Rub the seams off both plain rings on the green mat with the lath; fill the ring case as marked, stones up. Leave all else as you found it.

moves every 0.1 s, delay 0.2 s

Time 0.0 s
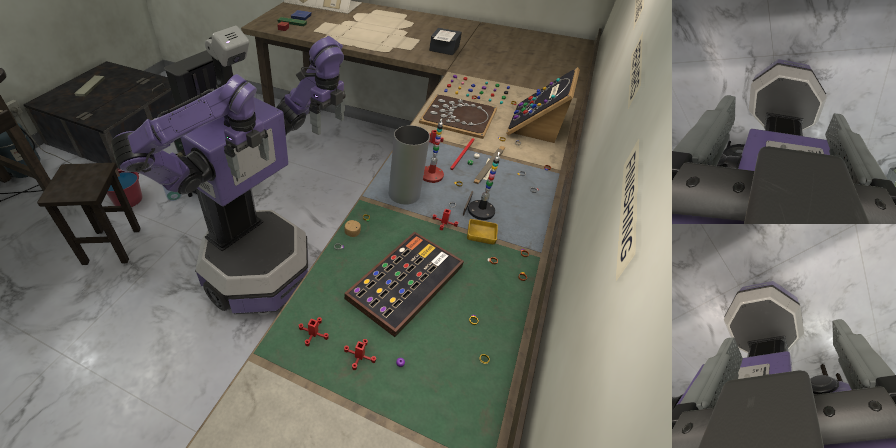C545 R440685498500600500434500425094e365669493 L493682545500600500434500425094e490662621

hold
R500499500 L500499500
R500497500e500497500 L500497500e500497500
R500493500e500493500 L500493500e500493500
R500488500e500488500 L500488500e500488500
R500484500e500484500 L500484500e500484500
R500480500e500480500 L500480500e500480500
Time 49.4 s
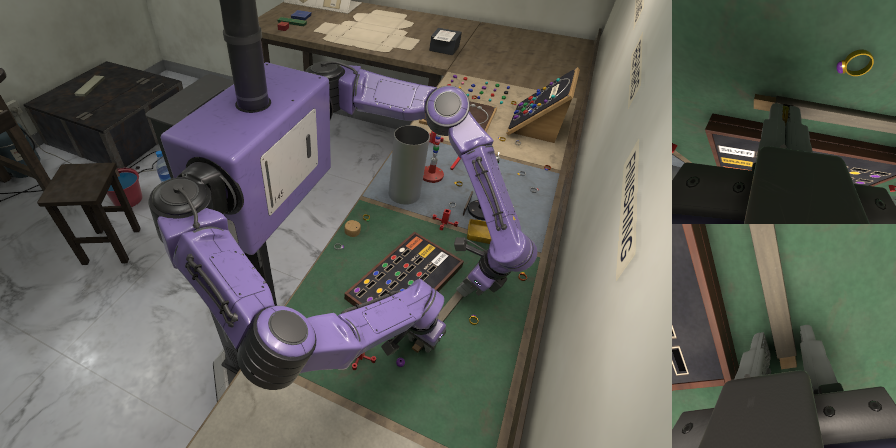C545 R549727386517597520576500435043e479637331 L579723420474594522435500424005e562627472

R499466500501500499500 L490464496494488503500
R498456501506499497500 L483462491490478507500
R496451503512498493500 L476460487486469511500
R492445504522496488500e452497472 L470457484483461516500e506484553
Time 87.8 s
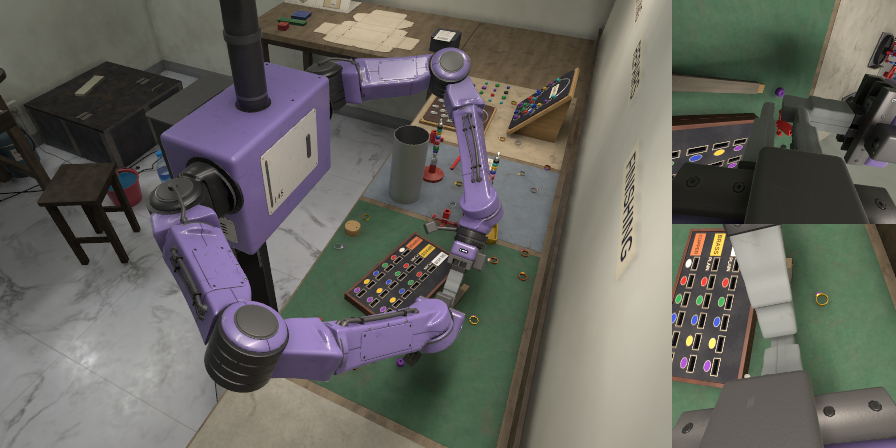C545 R558701390533571562588500453000e471625325 L559697393467571438466430437020e566619500

hold
R500500500500500500521 L500500500500500500511
hold
hold
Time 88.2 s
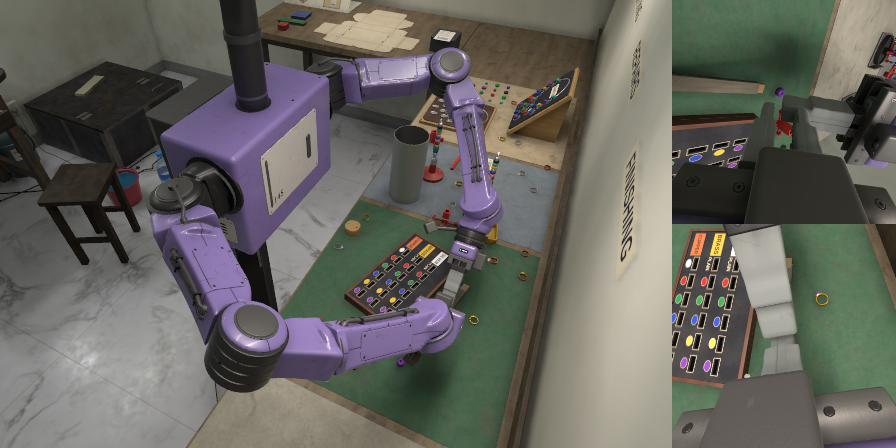C545 R558701390533571562588500453000e471625325 L559697393467571438466430437020e566619500

hold
R499498499 L500499501
R497494496 L502495505
R496491491 L504491510
R496491487499502502500 L506491516501501498500
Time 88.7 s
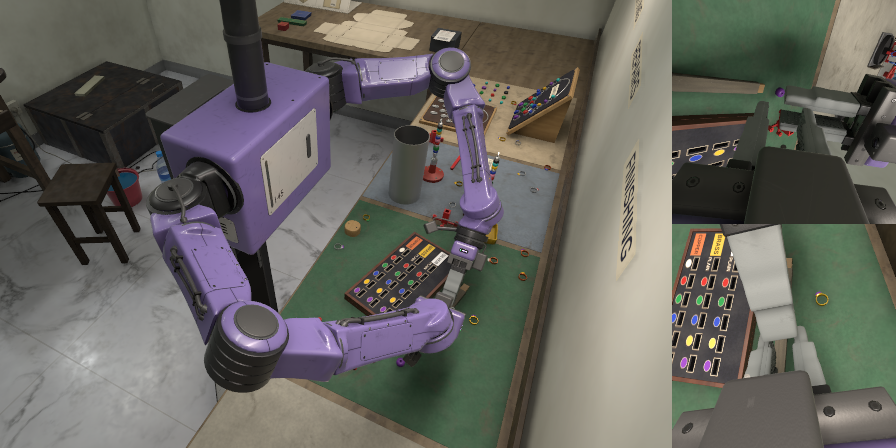C545 R558701390533571562588500453021e471625325 L560697393467571438466430437031e566619500

R497493481499506504500 L507494525502504495500
R499498473497512509500 L510501539503507491500
R501503464496517512500 L513507553505511487500
R503506455495523515500 L516512568507514484500e489491543
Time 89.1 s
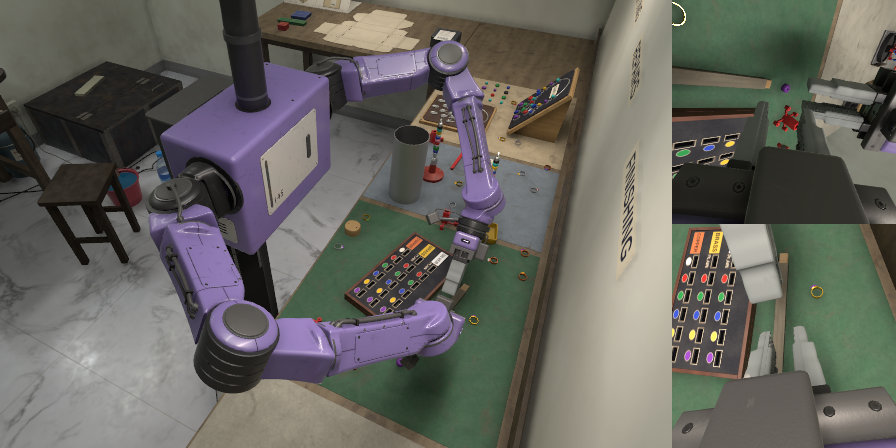C545 R557698385534573560586502449021e469622324 L562695399468573439463432437031e565616504

R503508449494527517517 L519514577508517482506e486494547
R504508446494529517500 L520515582509518482500e483497549
R504508444493530516500 L520515584510520482500e480498548
R504508444493531514500 L519515584511520483500e477502548
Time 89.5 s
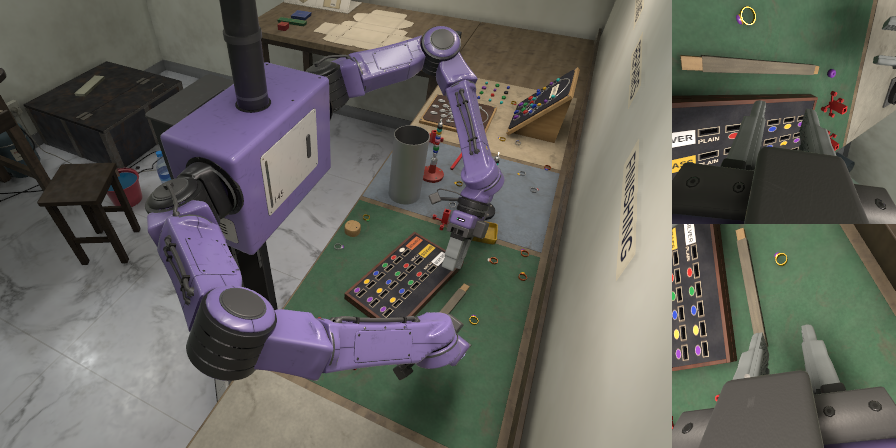C545 R558700370534581547569512429038e468615324 L567698421474582449442445441037e562613517

R503508443493532513500 L519515584511521483500
R503507443493533511500 L519515585512521484500
R503507444493533510500 L520515585512522485500
R503507444493533509500 L520515585513522486500
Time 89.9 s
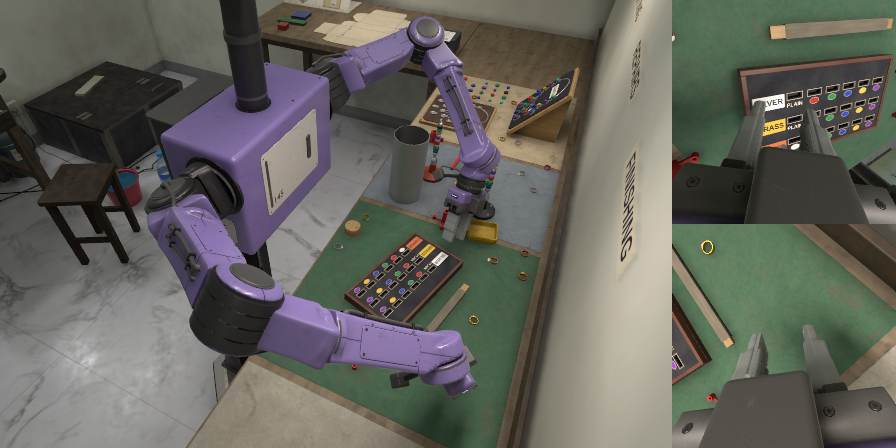C545 R559703352534590529537516408038e471607327 L574703448481591464420464452037e555613534

R503507444493534507500 L520515585513522487500
R503507443493534506500e518493517 L520514585514522488500
R503506444492534504500e519496517 L520514583514522489500
R503506448492531502500 L518513578514521490500
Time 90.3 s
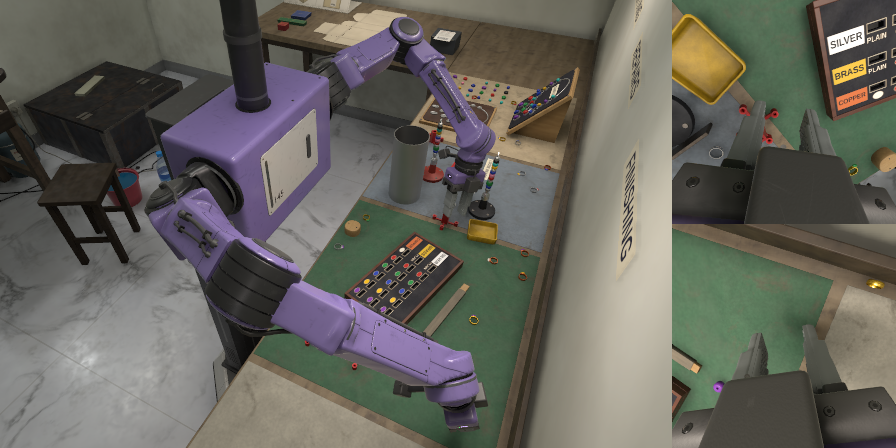C545 R559706333532594509498510401038e476602333 L581708476490597480406484470037e544619548

R503506455493527501500 L516513568513518492500
R503508467495520500500 L512512552510514494500
R504511478497513500500 L508514534507509497500
R505517487498507500500 L504518519
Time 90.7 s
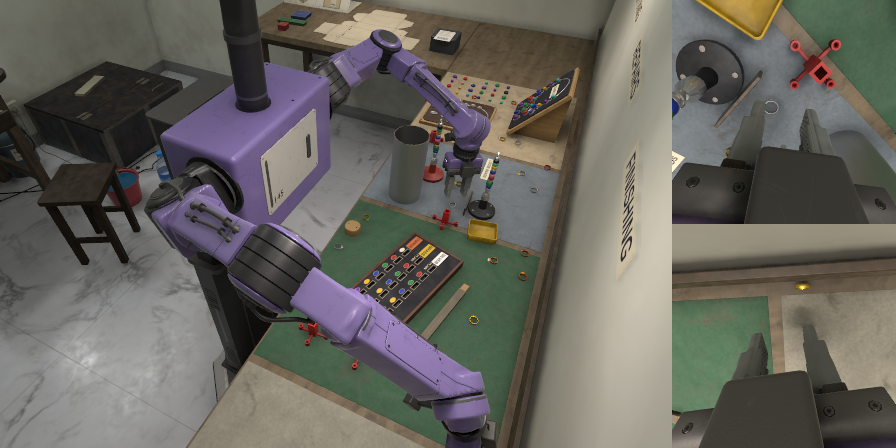C545 R560708316529595491464502407038e482601338 L587712500498600495400497491037e532630558

R505520492 L502521508503502499500
R504518496 L501518503
R503512498 L501512501
L500506500
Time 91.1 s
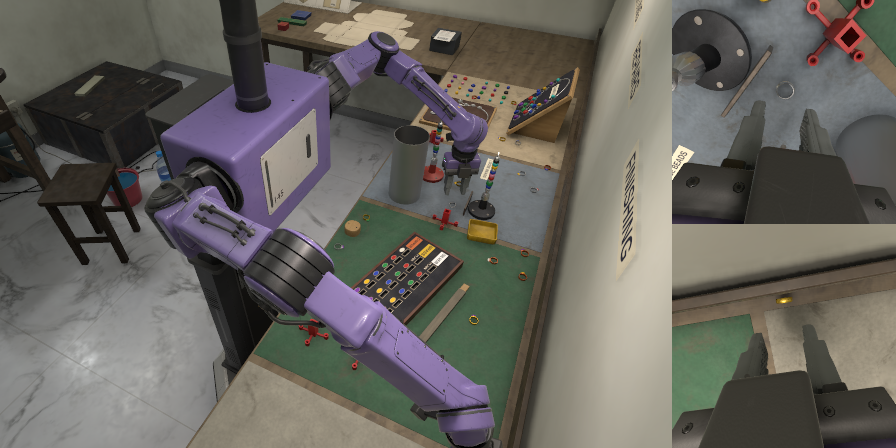C545 R562713312528595487456500410038e486606340 L588718507500600500400500497037e530632559

hold
hold
hold
R502503498
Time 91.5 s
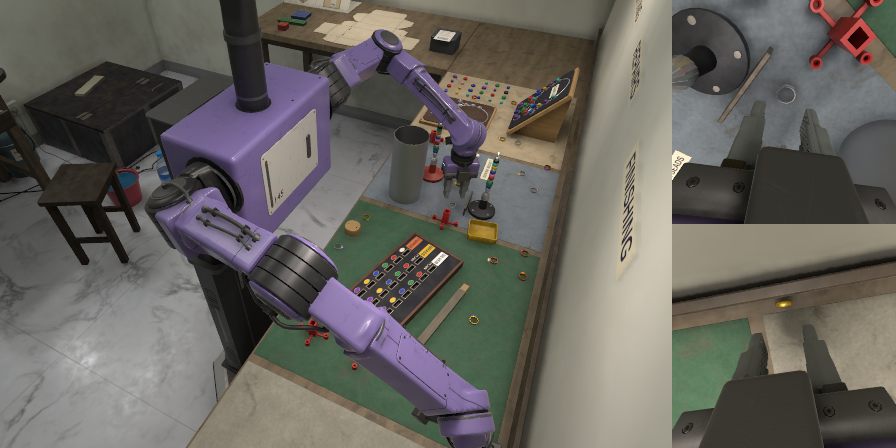C545 R562715311528595486456500410038e487608340 L589720507500600500400500497037e532630558

R504507497501500501500 L500500500500500500492
R509514494501500502500 L500501500
R512519492501500503500 L500503499
R511522492 L500508499
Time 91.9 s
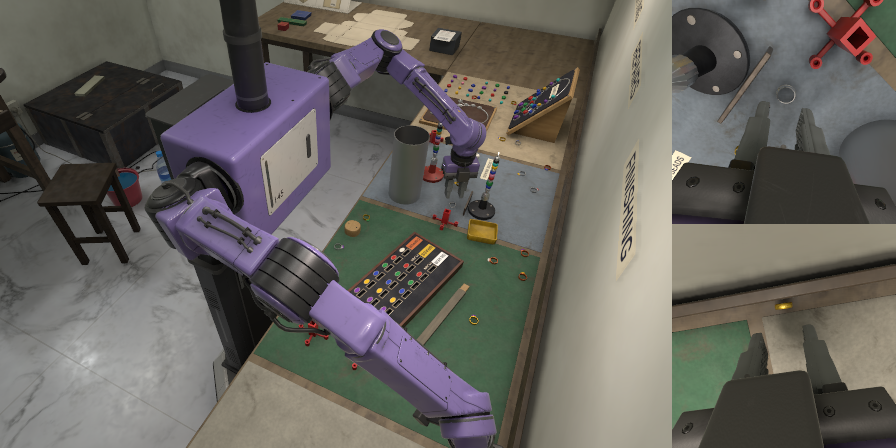C545 R563716311527595487456500410038e487610340 L589720507500600500400500497029e532630558

R510522494 L500513499
R507520496 L500517500
R505517497 L500518501
R503512498500500500500 L500514501
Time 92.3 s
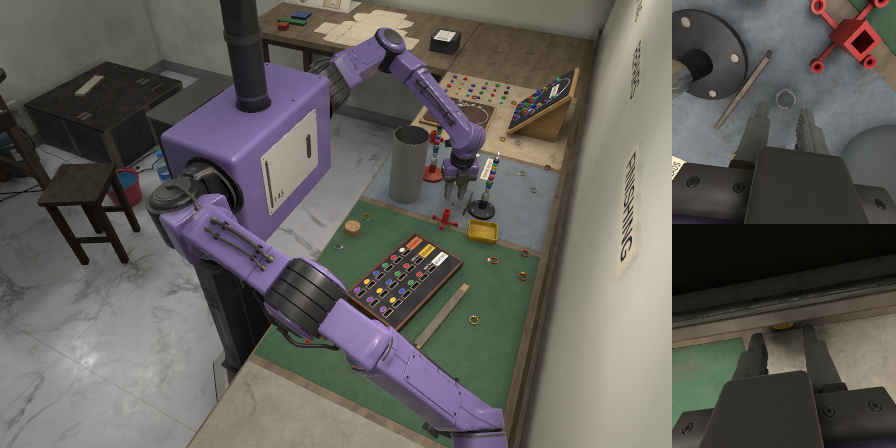C545 R567723308525596488456500410038e490620340 L589723507500600500400500497029e534629557

R502508499 L500510500
hold
hold
hold
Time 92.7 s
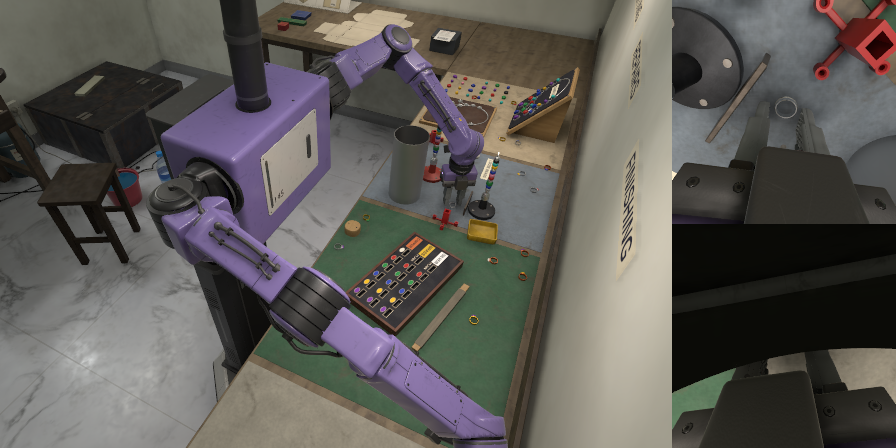C545 R568728308524596488456500410038e491627341 L589728507500600500400500497029e538626554

hold
R500500500500500500462 L500500500499500500471
hold
hold
hold
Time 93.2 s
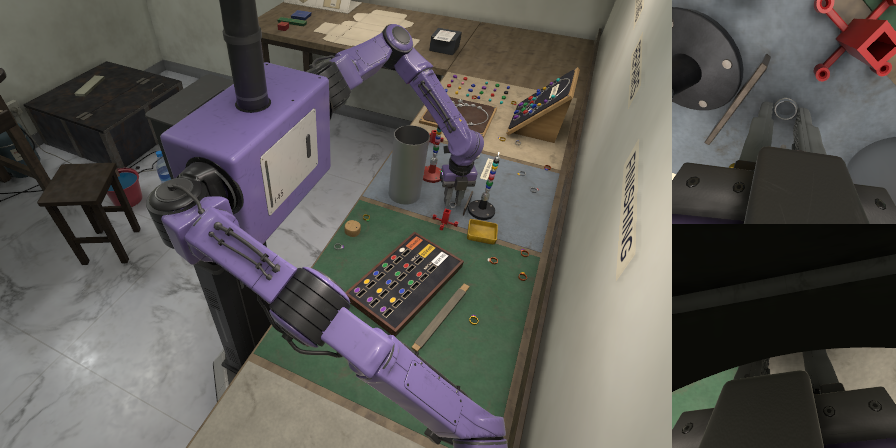C545 R568728308525596488456500410021e491627341 L589728507500600500400500497020e538626554

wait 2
R499497500 L500497500
R497493501 L500492500
R494484503 L500482500
R491476506 L499472499
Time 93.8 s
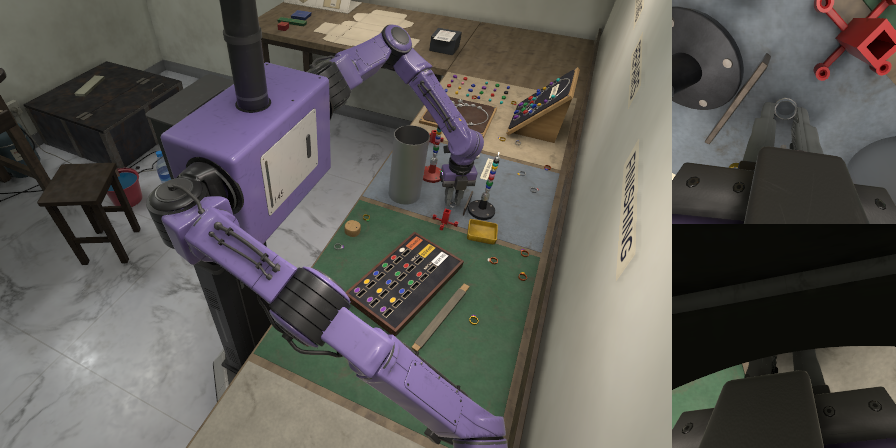C545 R568727308525596488456500410020e491627341 L589728507500600499400500497020e538626555

R490473513 L496465494
R490475522 L493463487
R493484535 L487469472
R496492548 L480476456
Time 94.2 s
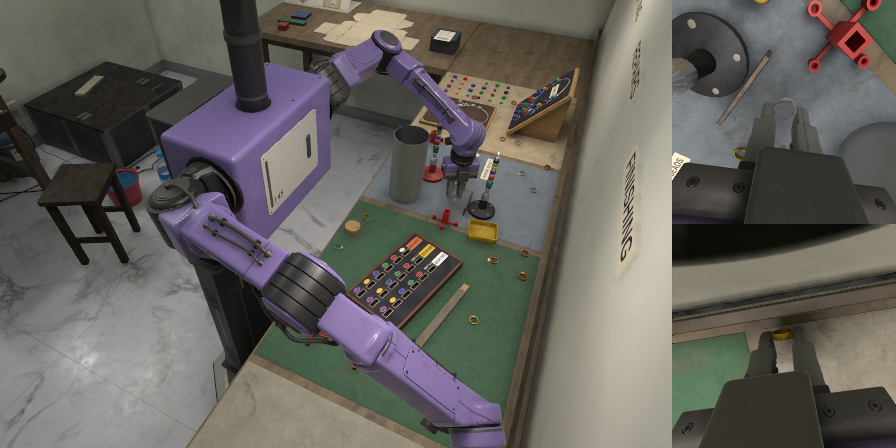C545 R565720310525596488456500410020e489618340 L588719506500600499400500497020e532631558

R498499559 L474483441
R499501565 L469486432e540461471
R499501566 L466487428e545458459
R498501563 L463488425500500501500e547460449
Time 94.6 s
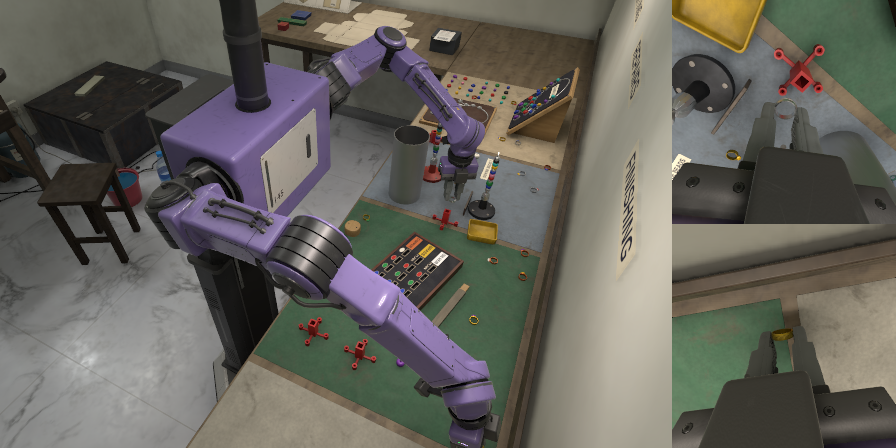C545 R564717326525596488456500410020e492606346 L582711491501600500400501497020e535627557

R498502552 L463488424
R499503539 L464489425
R500508524 L467490432
R500513512 L472491442e523483446
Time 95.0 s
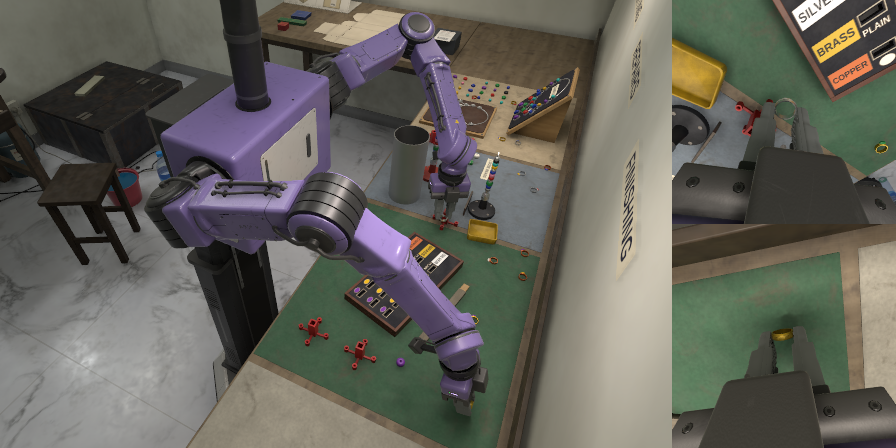C545 R564717346525596487456499410020e497600360 L570706467500600501400501497020e550613541

R500514505 L480494459e514490463
R500511502 L488496475
L494498488
hold
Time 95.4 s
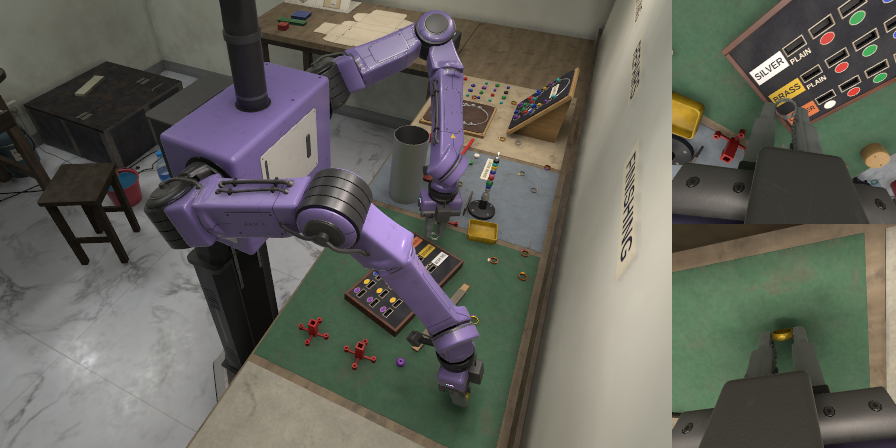C545 R564721351525596488456500410020e500601364 L562704449500600501400500497020e559606522

R500501500
hold
hold
hold
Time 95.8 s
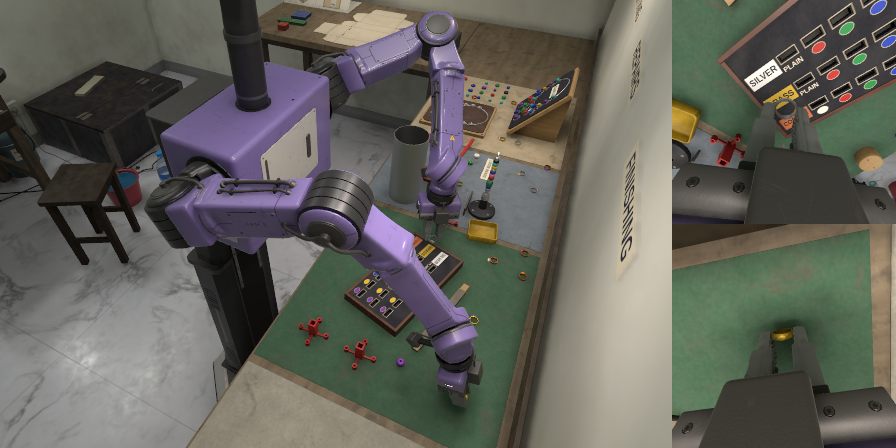C545 R564722351525596488456500410020e500603365 L561703448500600500400500497020e560605519

hold
R499500500
R499503500
R499506499
R499510499
R500512500
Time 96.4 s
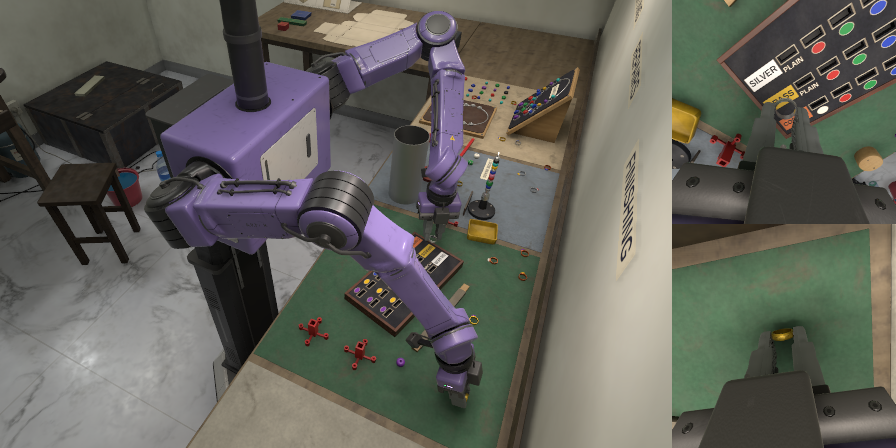C545 R564723351525596488456500410020e500603365 L561703448500600500400500497020e560605519

R500511500
R500507500
L500500500
R500501500
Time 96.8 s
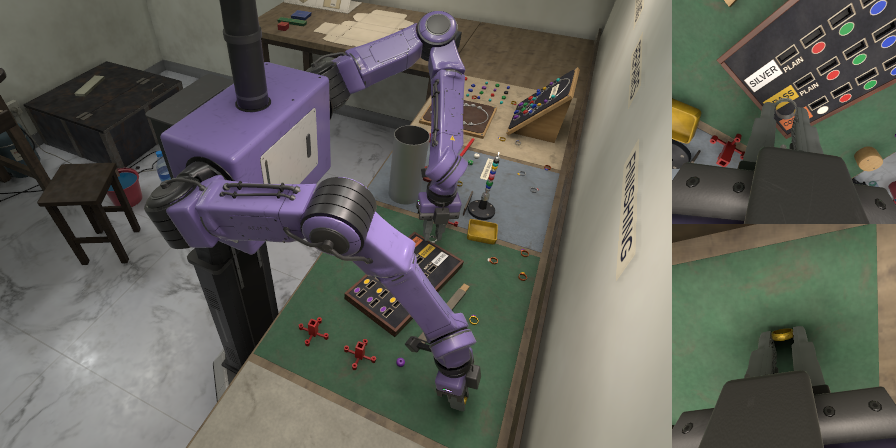C545 R564727351524596488456500410020e501606365 L561703447500600500400500497020e560605519

hold
hold
R500500500500500500518 L500500498499500500500
L499500496498500500500
L496500489494499499500
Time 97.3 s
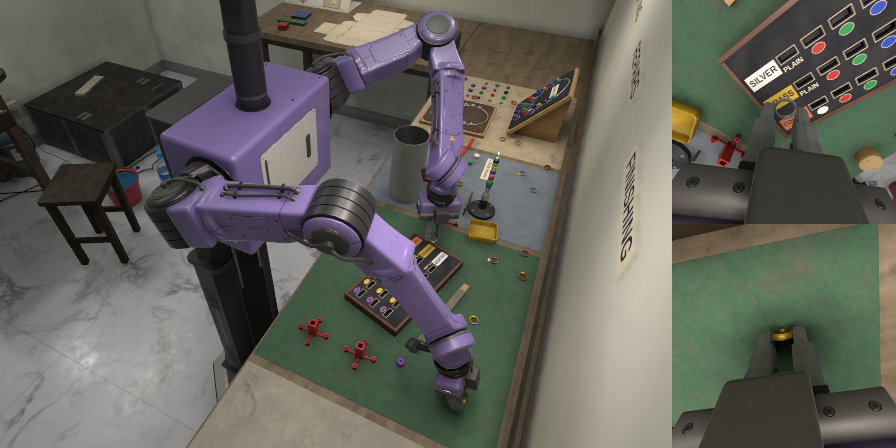C545 R564727351525596488456500410021e501606365 L561703447500600500400500497020e560605519

R500498500 L493499481491499499500
R500491500 L489499472486498498500
R499482501e494486495 L487499465483498498500
R498473503502499500500e489479491 L486499461481498498500e503511499
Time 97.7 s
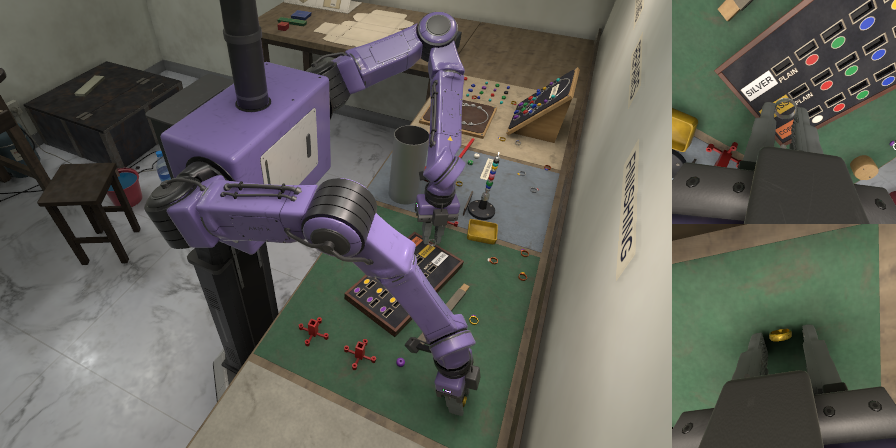C545 R564727351525596488456500410038e501606365 L559703443501600493400500496020e560606519

R496468508504497501500e484476484 L485498460480498498500e504513498
R490467521511491505500e477480468 L485497459480498498500e504514497
R484467536519485508483 L485497459479498498500
R476466554529477510500 L484497459479498499500
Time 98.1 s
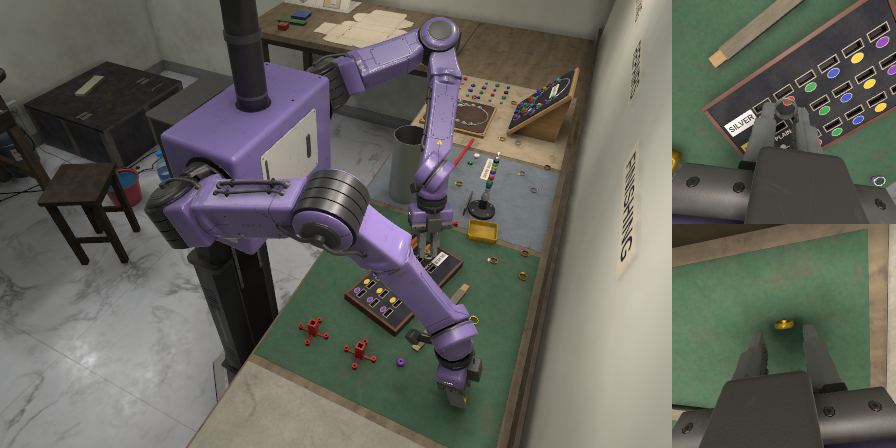C545 R563718352524597491458502409038e498600362 L555703431503596473400502493020e561608518

R471462566536471509500 L485497459479498499500
R467458572541468507500 L485496459479498499500
R466457572543469505500 L485496460480498499500
R470460564540473503500 L485496462480498499500
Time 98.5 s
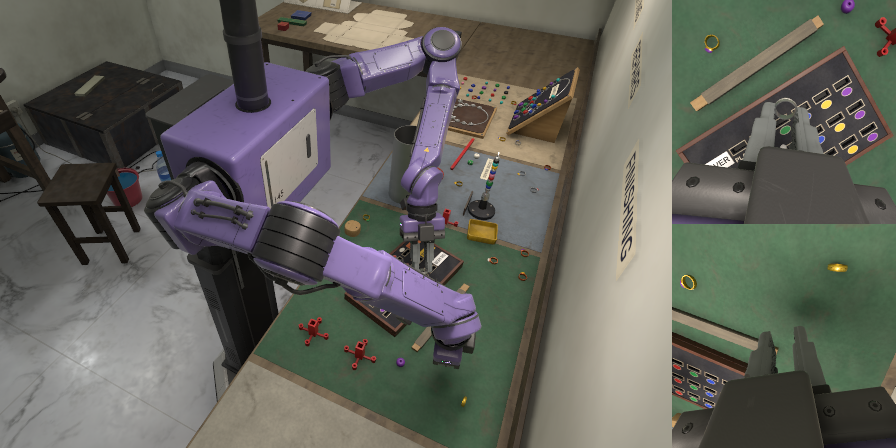C545 R555707370512596526480528406021e488599346 L550702417506588452400501491020e562613516

R475468554534478502500 L487496466482499499500
R483482540523485501500 L490497473485499499500
R489496529514492500500 L494498481490499499500
R494507522507496500500 L497499489494499499500
